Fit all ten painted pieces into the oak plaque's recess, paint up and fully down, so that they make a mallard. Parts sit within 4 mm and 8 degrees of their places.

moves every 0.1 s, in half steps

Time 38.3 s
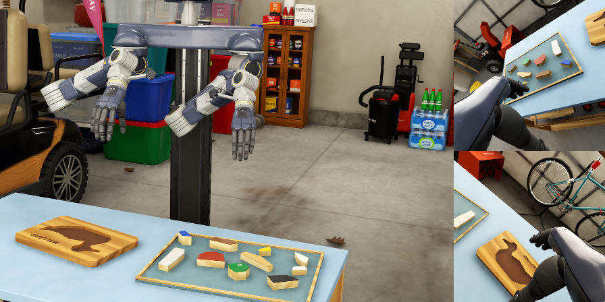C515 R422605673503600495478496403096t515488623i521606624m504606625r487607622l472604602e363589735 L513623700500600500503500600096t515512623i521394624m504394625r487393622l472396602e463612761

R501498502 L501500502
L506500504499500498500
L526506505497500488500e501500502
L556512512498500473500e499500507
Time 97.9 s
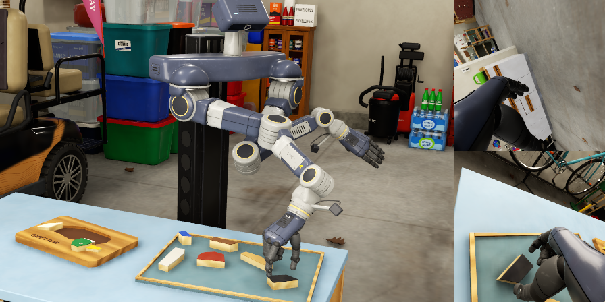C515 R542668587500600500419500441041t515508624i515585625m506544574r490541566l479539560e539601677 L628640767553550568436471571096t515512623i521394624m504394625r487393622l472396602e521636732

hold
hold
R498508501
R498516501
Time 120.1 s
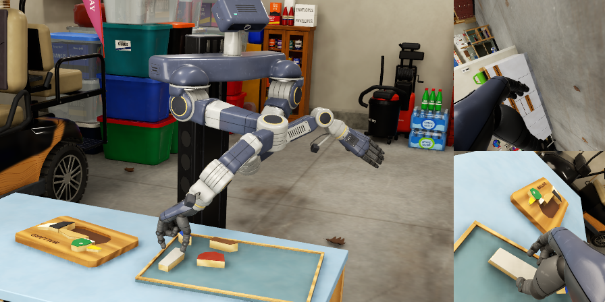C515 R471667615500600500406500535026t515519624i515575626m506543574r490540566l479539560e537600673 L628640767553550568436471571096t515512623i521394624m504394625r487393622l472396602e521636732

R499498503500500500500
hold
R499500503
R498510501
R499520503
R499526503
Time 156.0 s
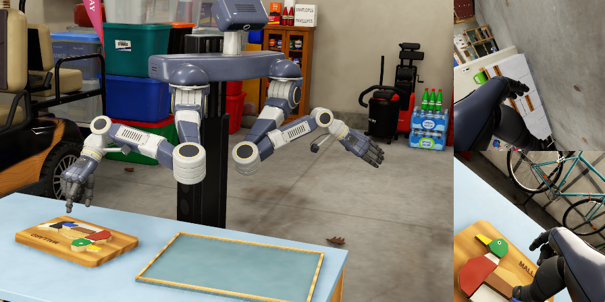C515 R403650641489599490464486408047t515504625i515589625m506543573r490540565l478540557e482616642 L628640767553550568436471571096t515512623i521394624m504394625r487393622l472396602e521637732

R574436427474480521500m500500501e597486515
R572436428471480520500l500500502e593484521
R573438430469478519500e588486527
R573440430464478519500l500500501e581488534
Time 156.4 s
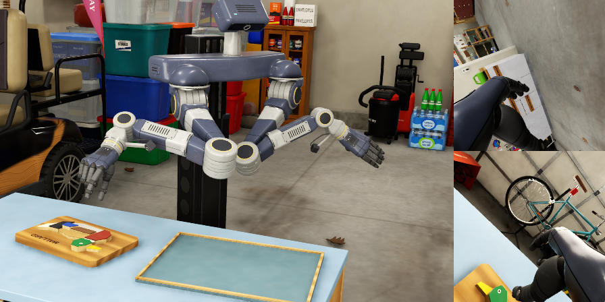C515 R419636623477592467483463409047t515504625i515589625m506543574r490540566l478540559e503613647 L628640767553550568436471571096t515512623i521394624m504394625r487393622l472396602e521637732

R573446430462478518500e574492539
R570460428460478514500e567502542
R568474429458478513500e557510544
R564484435459478510500e545516542
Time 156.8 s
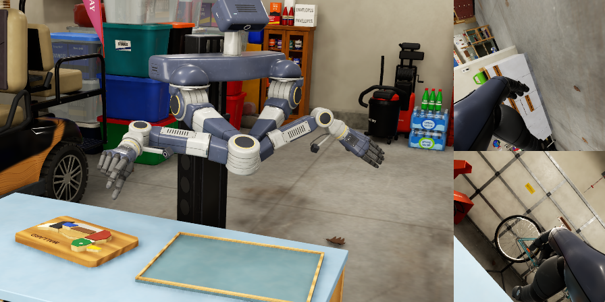C515 R433627608475577441501440420047t515504625i515589625m506543574r490540566l478540559e517613656 L628640767553550568436471571096t515512623i521394624m504394625r487393622l472396602e521637732

R555488443463482509500e531516535
R539490458472486505500e517512521
R526494474482490503500
R513496488
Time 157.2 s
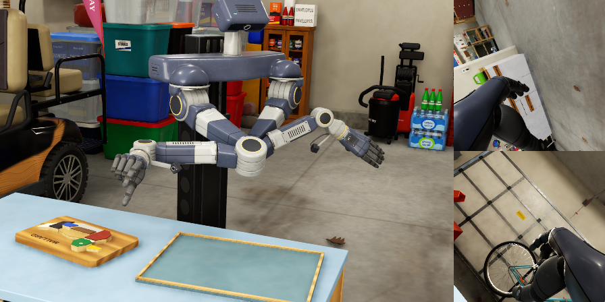C515 R444624596480559422513423438047t515504625i515589625m506543574r490540566l478540559e522616661 L628640767553550568436471571096t515512623i521394624m504394625r487393622l472396602e521637732

R504498499496498500500
R501498504497500499500
hold
R499498503
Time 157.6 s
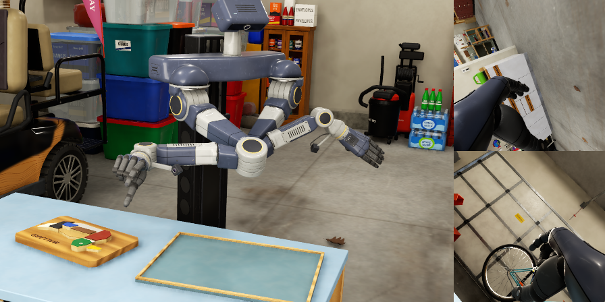C515 R445624595481557420514421440047t515504625i515589625m506543574r490540566l478540559e522616662 L628640767553550568436471571096t515512623i521394624m504394625r487393622l472396602e521637732

hold
hold
hold
hold
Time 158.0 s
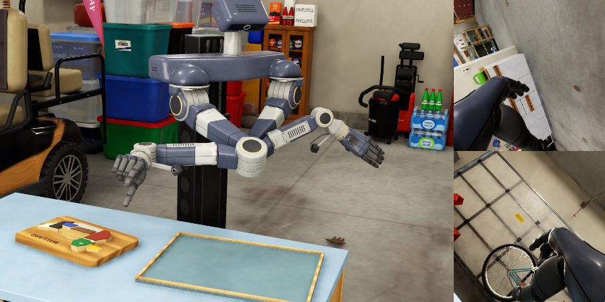C515 R445624595481557420514421440047t515504625i515589625m506543574r490540566l478540559e522616661 L628640767553550568436471571096t515512623i521394624m504394625r487393622l472396602e521637732

hold
hold
hold
hold
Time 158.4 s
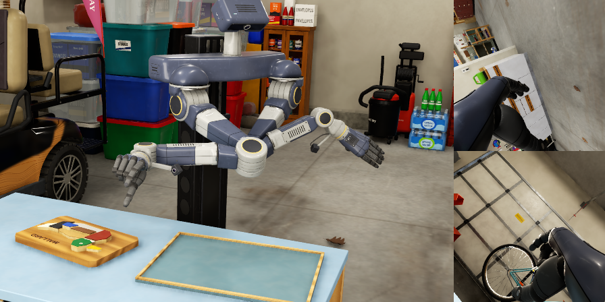C515 R445624595481557420514421440047t515504625i515589625m506543574r490540566l478540559e522616661 L628640767553550568436471571096t515512623i521394624m504394625r487393622l472396602e521637732

done
